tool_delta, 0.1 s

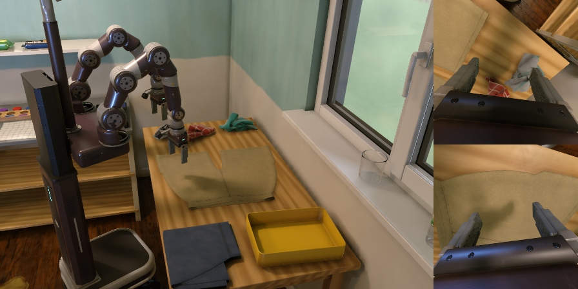R -170 931 1557, 0 100 0, -61 0 79, 94. L -296 872 1888, 0 100 0, -61 0 79, 94. Base. Camera 1074, 1 49 87, 100 -1 0

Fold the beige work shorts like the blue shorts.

R499500500 L499500500 B530489444
